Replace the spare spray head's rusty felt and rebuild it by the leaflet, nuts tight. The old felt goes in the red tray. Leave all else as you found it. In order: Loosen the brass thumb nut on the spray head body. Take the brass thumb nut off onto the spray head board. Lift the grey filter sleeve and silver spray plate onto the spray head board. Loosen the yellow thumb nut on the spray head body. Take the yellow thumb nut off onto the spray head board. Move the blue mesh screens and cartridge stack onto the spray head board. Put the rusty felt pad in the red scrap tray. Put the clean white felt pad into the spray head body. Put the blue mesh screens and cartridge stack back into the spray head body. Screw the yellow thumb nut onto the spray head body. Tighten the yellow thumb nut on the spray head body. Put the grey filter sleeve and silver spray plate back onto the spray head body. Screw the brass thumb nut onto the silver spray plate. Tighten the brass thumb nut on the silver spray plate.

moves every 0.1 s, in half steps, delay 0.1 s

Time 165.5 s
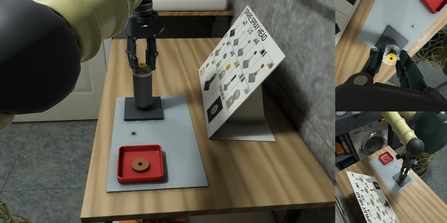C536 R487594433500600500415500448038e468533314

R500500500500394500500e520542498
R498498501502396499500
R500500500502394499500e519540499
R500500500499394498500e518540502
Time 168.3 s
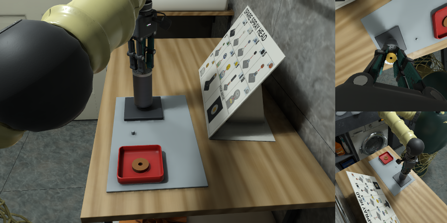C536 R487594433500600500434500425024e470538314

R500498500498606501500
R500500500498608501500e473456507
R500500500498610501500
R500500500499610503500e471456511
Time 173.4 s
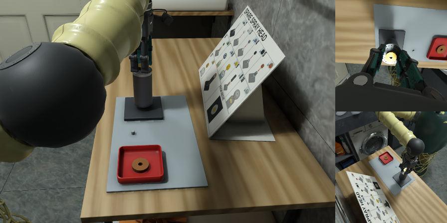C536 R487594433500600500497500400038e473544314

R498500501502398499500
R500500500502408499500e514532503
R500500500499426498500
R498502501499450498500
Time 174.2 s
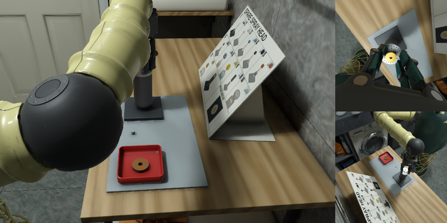C536 R487594433500600500578500437038e477554314

hold
R502500499500500500477
hold
hold
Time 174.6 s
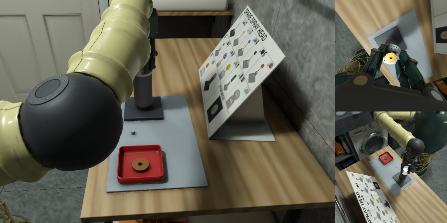C536 R487594433500600500578500437028e477554314

hold
R500500500500506500500
R500500500500540500500e496490498
R498500501500580500500
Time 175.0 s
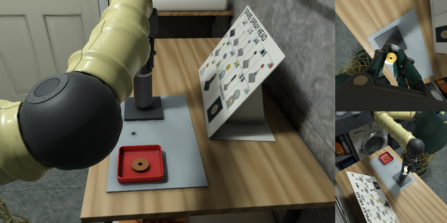C536 R487594433500600500574500433024e477553314

R498500501500600500500e488470496
R500500500501604502500
R500500500501606502500e487468499
R500500500500606500500
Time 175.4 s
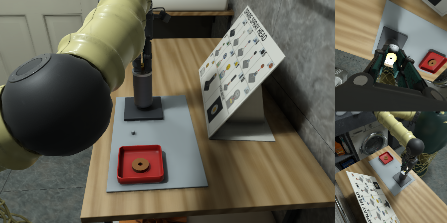C536 R487594433500600500509500400024e474547314

R500500500500604500500e483464500
R500500500498604501500
R500500500498604501500e481462501
R500500500500606500500
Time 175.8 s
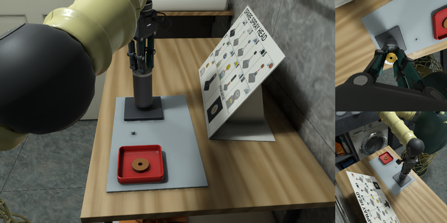C536 R487594433500600500435500424024e470539314

R500500500500606500500e478460503
R500500500498608501500
R500500500499610503500e471456508
R500500500498610501500e471458508
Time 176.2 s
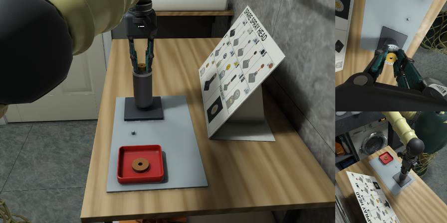C536 R487594433500600500400500495024e465530314

R500500500498608501500
R500500500498610501500e465452512
R500500500500610500500
R500500500500610500500e459452519
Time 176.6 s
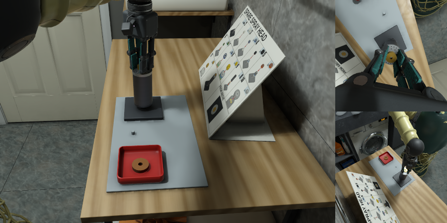C536 R487594433500600500429500570024e459520317

R500500500498610501500
R500500500498610501500e454454525
R500500500498610501500
R500500500498612501500e447454532
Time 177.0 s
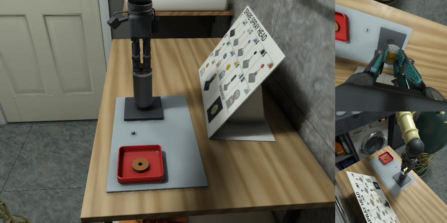C536 R487594433500600500504500600024e449510321

R500500500498610501500
R500500500498610501500e442458540
R500500500497598499500
R500500500497572499500e458476531
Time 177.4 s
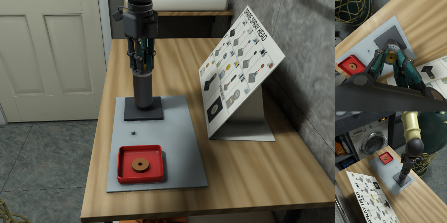C536 R487594433500600501576500565024e437500328

R500500500498544501500
hold
R500500500500504500500
hold
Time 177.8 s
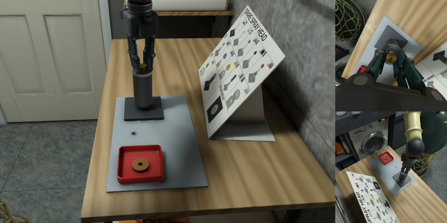C536 R488594432500600500591500541024e431497333

hold
R500500500500500500515
R500500500500500500514
hold
hold
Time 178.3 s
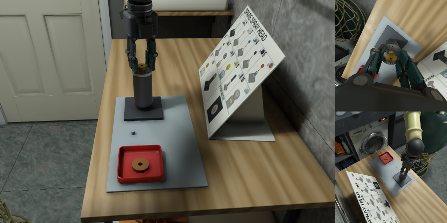C536 R488594432500600500591500541038e431496333

R500500500500476500500
R500500500500432500500e539524473
R500500500500398500500
R500500500499384498500e564544458
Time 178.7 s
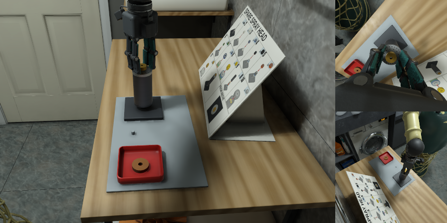C536 R487594433500600500572500569038e435499330

R500498500499384498500
R500500500500384500500e558550465
R500502500500384500500
R500502500500384500500e551552472
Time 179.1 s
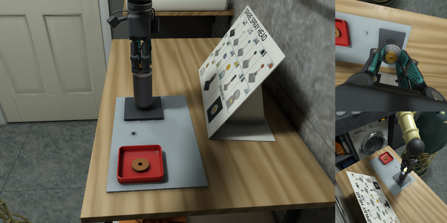C536 R487594433500600500493500600038e448508322

R498500501500384500500
R500500500500386500500e544552479
R500500500502390499500
R500500500502390499500e536550485
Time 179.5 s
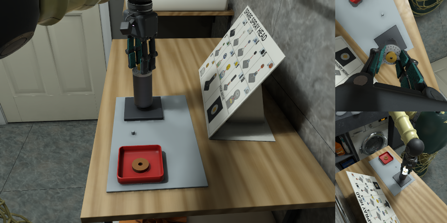C536 R487594433500600500419500559038e458519317

R500500500499390498500e535550490
R498502501499388498500
R498502501500390500500e530548494
R498500501500394500500
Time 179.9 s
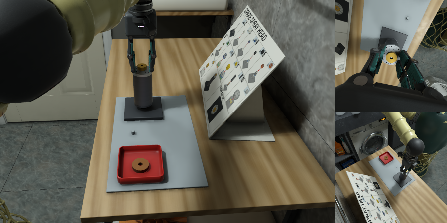C536 R487594433500600500402500479038e465529314

R502500499500394500500e524544496
R500500500500394500500e522542497
R498502501502396499500e520542498
R500500500501394497500e519540499
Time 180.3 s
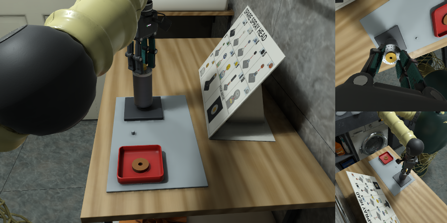C536 R487594433500600500448500415038e471539314

R500500500499394498500
R498500501500394500500e515534504
R498500501500396500500e517538503
R500502500500402500500
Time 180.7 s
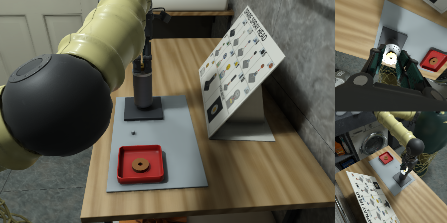C536 R487594433500600500524500403038e474547314

R498502501500414500500e509526503
R498500501500436500500
R500500500500458500500e504514499
R500500500500478500500
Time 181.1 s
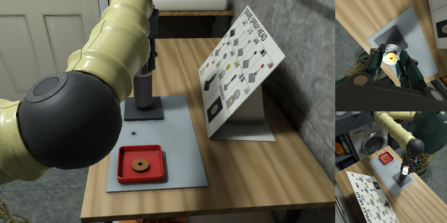C536 R487594433500600500573500432038e477553314

R500500500500490500500
hold
hold
R500500500500502500477
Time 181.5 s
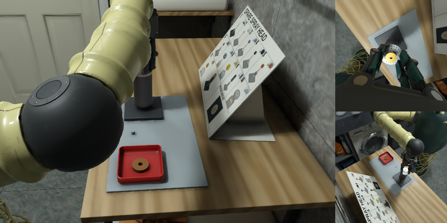C536 R487594433499600500578500437038e477554314

hold
hold
hold
R500498500499502498500
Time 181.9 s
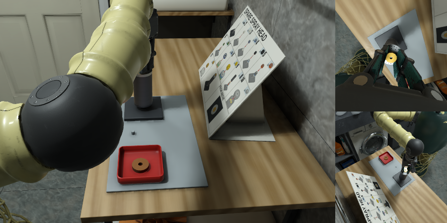C536 R487594433499600500578501437024e477554314

R500498500500536500500e497492499
R500500500500578500500e493480497
R500498500500600500500e489470495
R500498500500604500500e488468496
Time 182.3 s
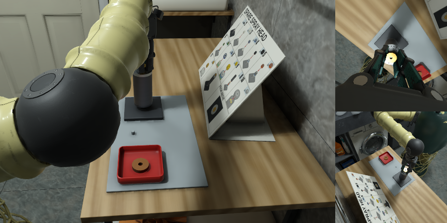C536 R487594433500600500548500412024e476552314

R500498500500604500500
R500498500500604500500e484464499
R500498500498606501500
R500498500498604501500e481462501
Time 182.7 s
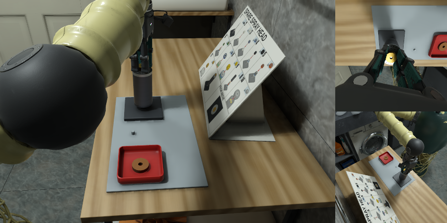C536 R487594433500600500471500404024e473544313

R500498500498604501500e481464501
R500498500498606501500e480462502
R500498500498606501500
R500498500498608501500e473454507
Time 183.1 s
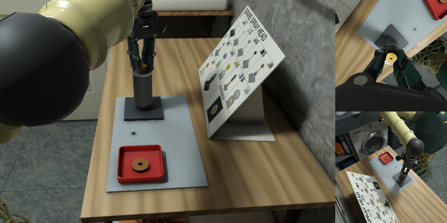C536 R487594433500600500412500453024e469536314

R500498500498608501500e473458507
R500498500498610501500e471456508
R500498500498612501500
R500498500500612500500e465452512
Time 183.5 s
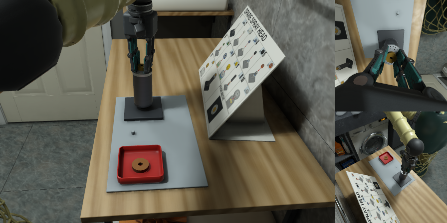C536 R487594433500600500406500534024e463527315

R500498500500608500500
R500498500498610501500e461452517
R500498500498610501500
R500500500498608501500e454452522
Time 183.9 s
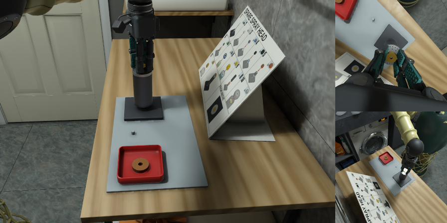C536 R487594433500600500462500592024e455516318

R500500500500610500500
R500500500498612501500e447454529
R500500500498610501500
R500500500498608501500e444458539
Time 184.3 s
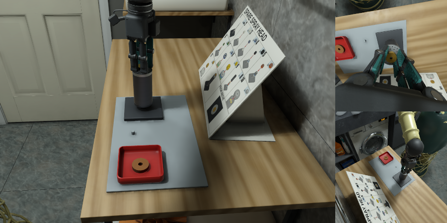C536 R487594433500600501543499590024e445506324

R500500500497598499500e449464538
R500500500497574499500
R500500500498546501500
R500500500498522501500
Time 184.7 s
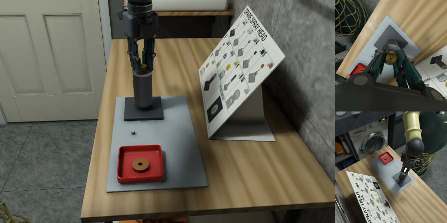C536 R488594433500600500589500547024e434498331

hold
hold
R500500500500500500514
hold
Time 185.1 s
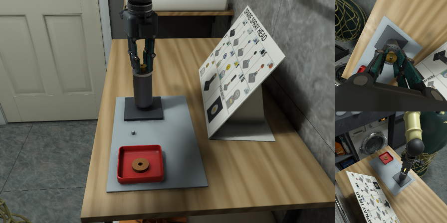C536 R488594433500600500591500541024e432497333

hold
hold
R500500500500496500500
R500500500500460500500e528516481
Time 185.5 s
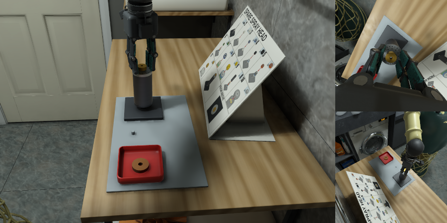C536 R488594432500600500591500541038e432497333

R500498500500414500500
R502500499500390500500e561542458
R500500500500384500500
R498500501500384500500e557550463
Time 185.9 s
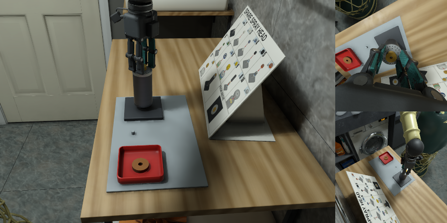C536 R488594433500600500548500588038e441503327

R498500501502384499500e557552466
R502500499502384499500e553552471
R499500498499384498500e547550477
R498500501499384498500
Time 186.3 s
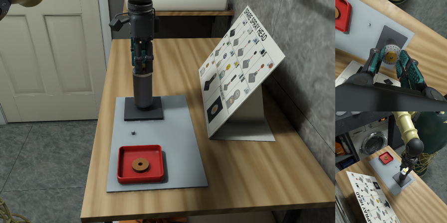C536 R488594433500600500463500593038e453513319

R498500501500388500500e540550484
R500500500500390500500
R502502499500390500500e535550488
R498500501500392500500e533550492
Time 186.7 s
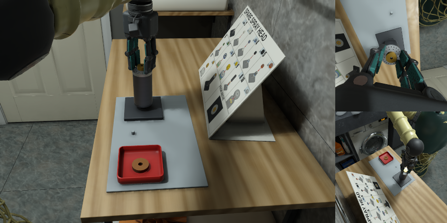C536 R487594433500600500406500534038e461524316

R498500501502392499500
R500500500501392497500e525542495
R498500501499394498500
R498502501500394500500e523544498
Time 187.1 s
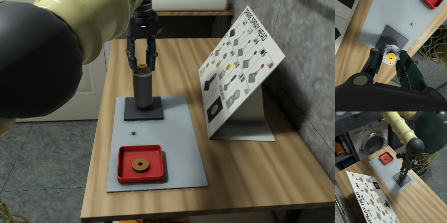C536 R487594433500600500411500454038e468534314

R500500500500396500500e523546498
R502500499500394500500
R498500501500394500500e518538502
R497502502499394498500
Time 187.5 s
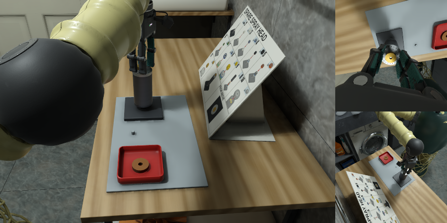C536 R487594433500600500471500404038e472543313

R500502500502394499500e516536501
R500500500500394500500e516540501
R500500500500404500500
R499500503500420500500e508524504
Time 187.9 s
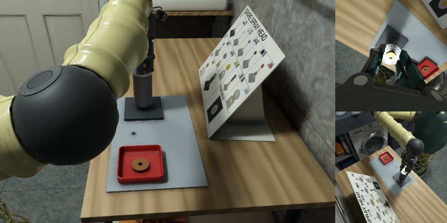C536 R487594433500600500548500412038e476551314

R498500501502442499500
R500502500500466500500
R500500500500482500500
hold
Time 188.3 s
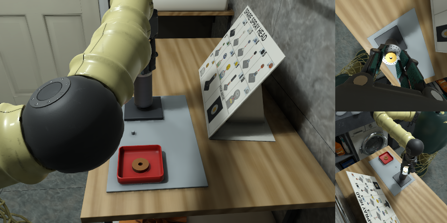C536 R487594433500600500577500436038e477554314

hold
R500498500499502498477
hold
R500500500500500500500
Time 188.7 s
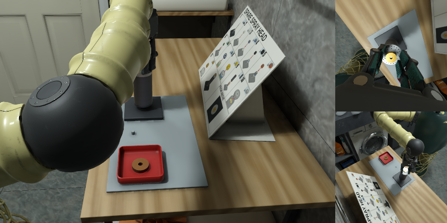C536 R487594433500600500578500437035e477554315

hold
hold
R500500500500528500500e501500497
R500500500500570500500
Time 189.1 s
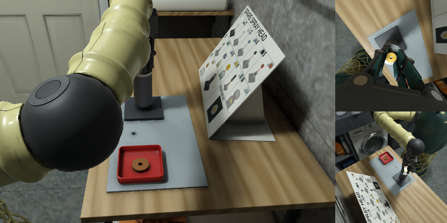C536 R487594433500600500576500435024e477554314

R500500500500598500500e491472497
R500500500500606500500
R500500500501606502500e488468496
R500500500501606502500e488470496
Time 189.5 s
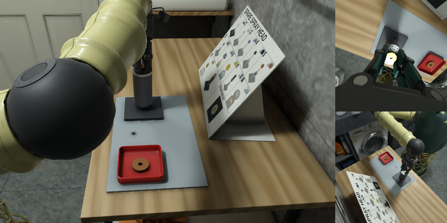C536 R487594433500600500514500401024e475549314

R500500500498604501500e484466499
R500500500498604501500
R500500500498604501500e481462501
R500500500498606501500
